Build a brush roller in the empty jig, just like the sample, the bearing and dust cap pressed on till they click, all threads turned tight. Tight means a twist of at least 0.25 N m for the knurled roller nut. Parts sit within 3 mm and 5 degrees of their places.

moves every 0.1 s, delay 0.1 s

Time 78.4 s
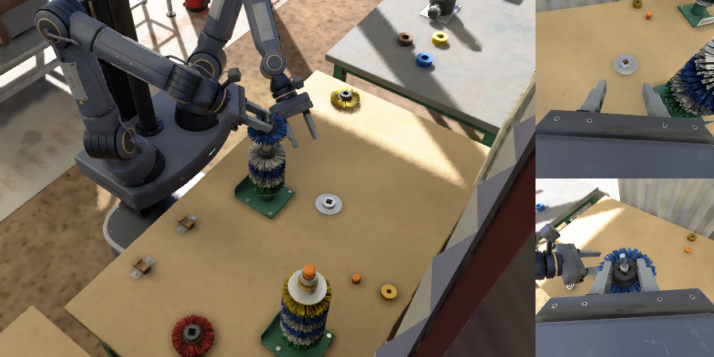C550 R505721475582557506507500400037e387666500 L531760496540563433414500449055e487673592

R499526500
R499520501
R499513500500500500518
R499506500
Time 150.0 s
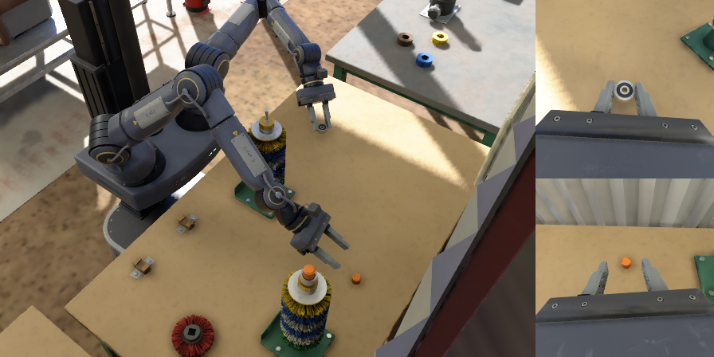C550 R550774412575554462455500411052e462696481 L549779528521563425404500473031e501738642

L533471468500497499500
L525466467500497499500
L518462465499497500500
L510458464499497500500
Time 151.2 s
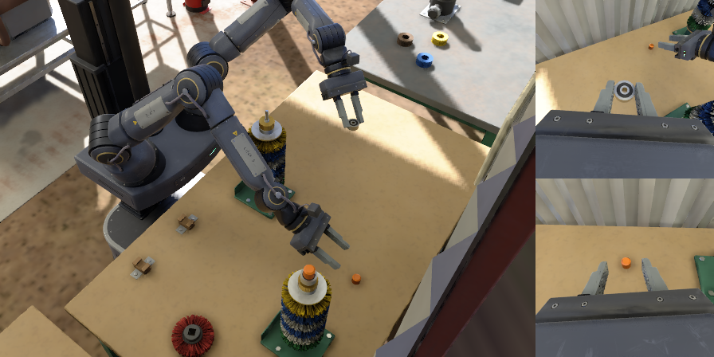C550 R550774412575554462455500411052e462696481 L559733487529563428407500463031e521706604

L462464479
L457466482500498500500
L455469485
L453472488500499500500
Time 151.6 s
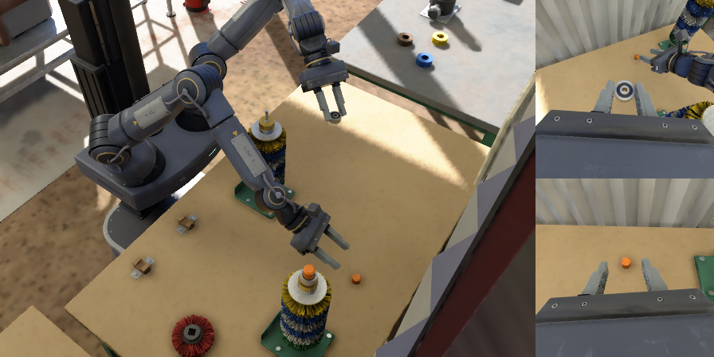C550 R550774412575554462455500411052e462696481 L544719479531563429408500460031e515695597

L451474490500499500500
L450476493
L448477494500499500500
L450481496500499500500
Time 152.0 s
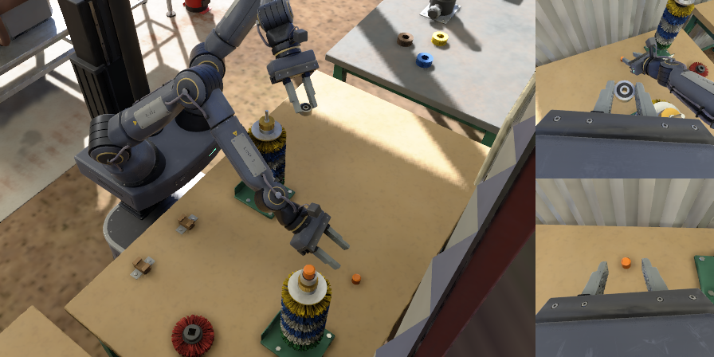C550 R550774412575554462455500411052e462696481 L524708474532563429409500459031e506685593

L455484497
L465489499
L476492500500500500500
L488496501
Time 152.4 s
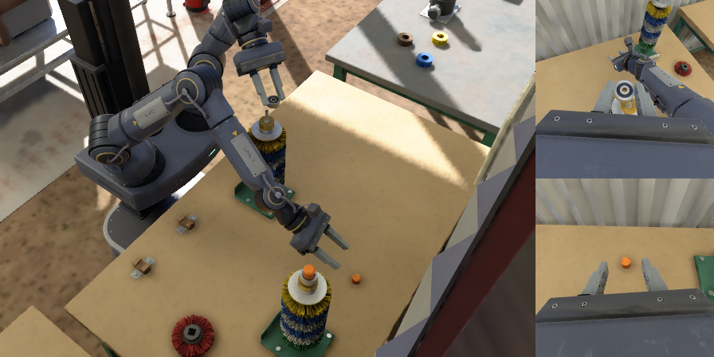C550 R549774412575554462455500411052e462696481 L506701473533563429409500458031e498678591

L495498500
hold
hold
L500506500
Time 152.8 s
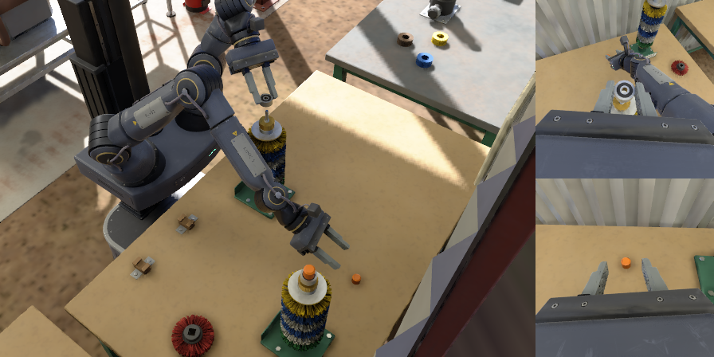C550 R550774412575554462455500411052e462696481 L503700473533563430409500458031e497677590

L500513500
L501515500
L500512500
L500510501
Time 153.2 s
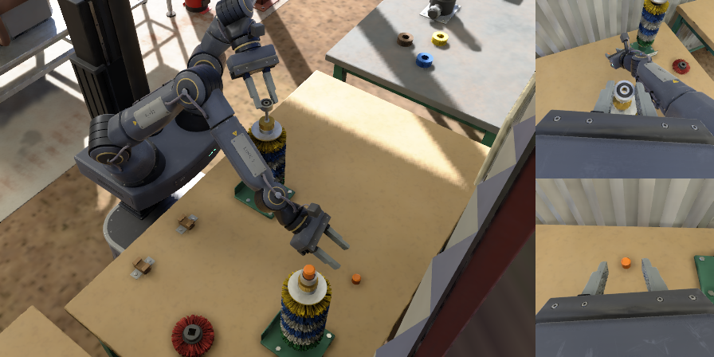C550 R550774412575554462455500411052e462696481 L503704473533563429409500458031e497678591

L499507501
hold
L499501500
hold
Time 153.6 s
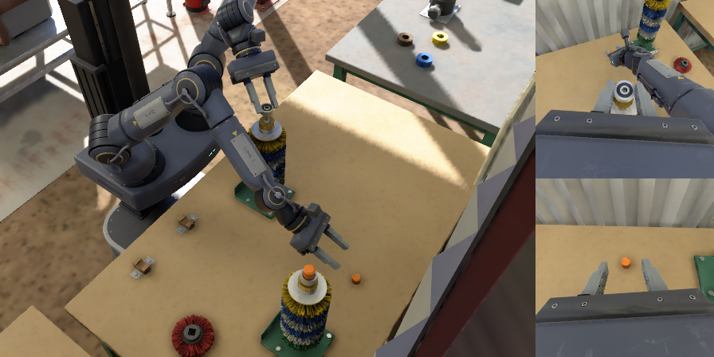C550 R549774412575554462455500411052e462696481 L504708473533563429409500458031e497678591

hold
hold
L499501500
L499504500
L499506501
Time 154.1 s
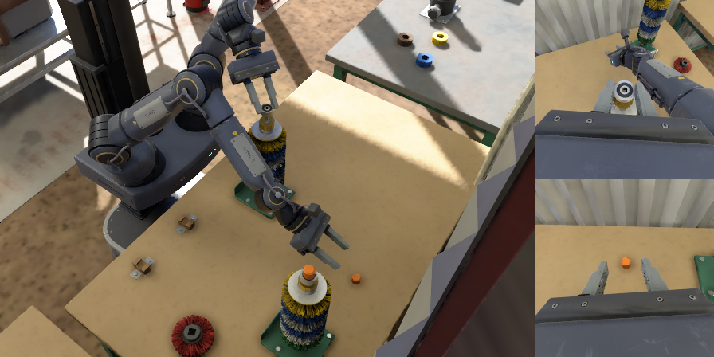C550 R549774412575554462455500411052e462696481 L504708473533563430409500458031e497678591

L499505501
L498505500
L499505500
L499505500
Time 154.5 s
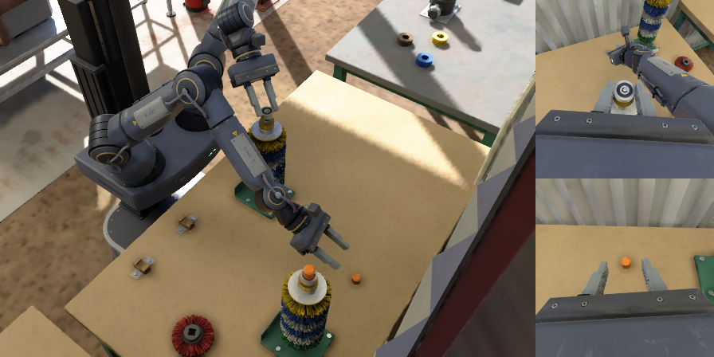C550 R550774412575554462455500411052e462696481 L504711473533563430409500458031e497678591

L499505501
L499505501
L499505501
L499505500500499500500
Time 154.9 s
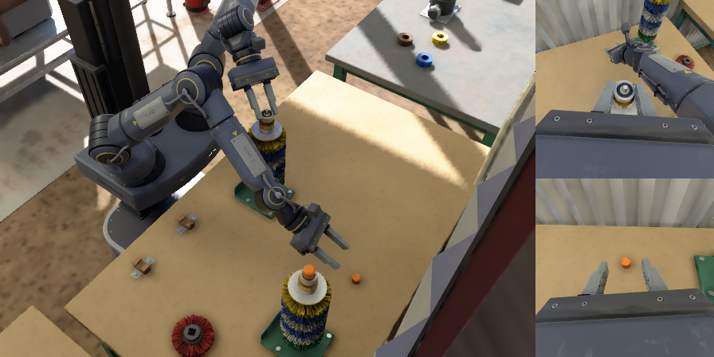C550 R550774412575554462455500411052e462696481 L504713473533563429409500458031e497678592

L499506500
L499508500
L499510501
L499513501
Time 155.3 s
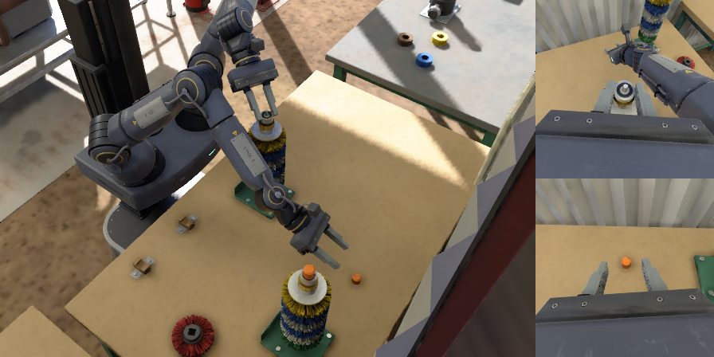C550 R549773412575554462455500411052e462696481 L503714473534562429410500457031e496677592

L500515501e507504498
L500516501
L500518501
L500519502
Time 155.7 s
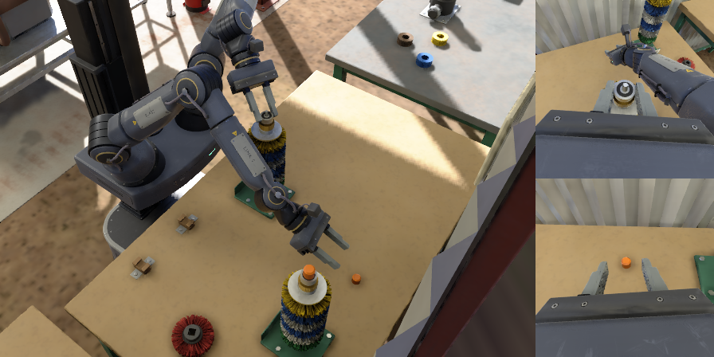C550 R549774412575554462455500411052e462697481 L503715473534560428410500457031e496678592

L500518502
L499499500500500500500
hold
R499499500
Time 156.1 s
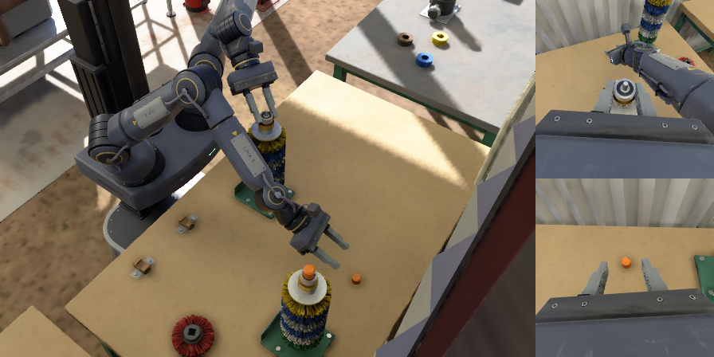C550 R550774412575554462455500411052e462697481 L503716473534560428410500457031e495678592

hold
hold
hold
hold
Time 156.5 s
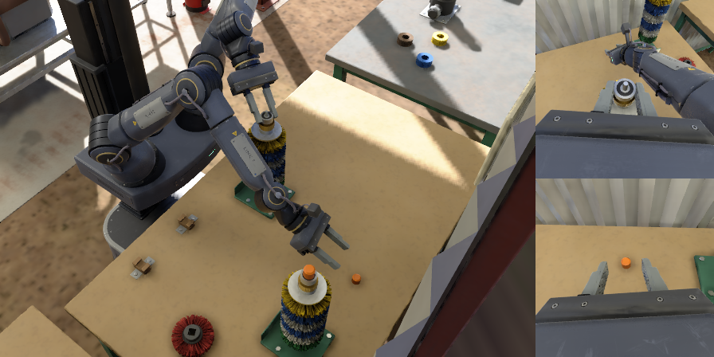C550 R550774412575554462455500411052e462696481 L503716473534560428410500457031e496678592

hold
hold
L499498500
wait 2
L498498500
L498498500500500500518
hold
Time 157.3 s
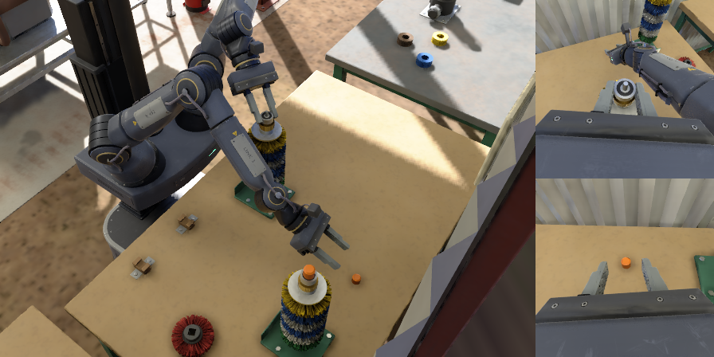C550 R550774412575554462455500411052e462696481 L503716473534560428410500457031e496678592

hold
hold
hold
hold
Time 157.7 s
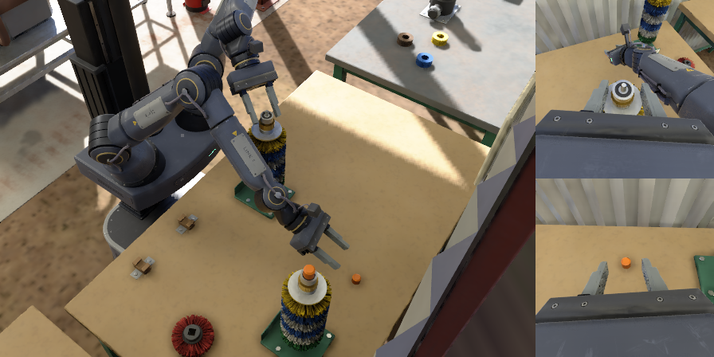C550 R549774412575554462455500411052e462696481 L503715472534560428410500457049e496677592

hold
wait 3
L499500501
hold
hold
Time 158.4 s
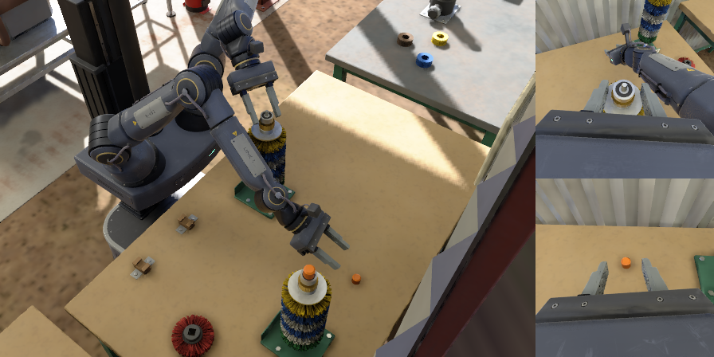C550 R550774412575554462455500411052e462696481 L503715473534560428410500457049e496678592

hold
R499500500
R501504500500499501500
R503510500501497502500e499502482
R506516499501495502500e497503470
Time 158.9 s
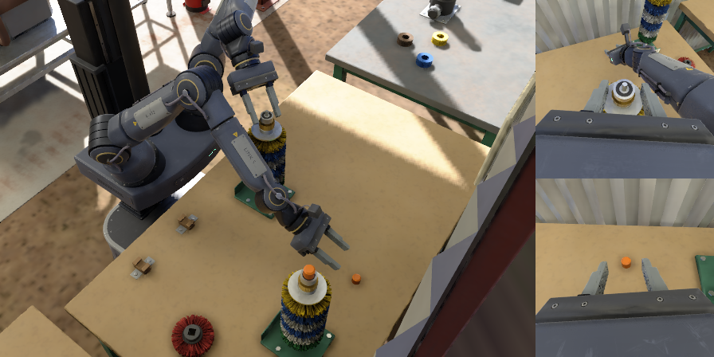C550 R550775412575555463456500410052e462697481 L503715473534560428410500457049e496678592

R508516497501494501500e495505463
R509513496500494500500e493506460
R509506494500494499500e491506461
R508500492499495498500e490506464
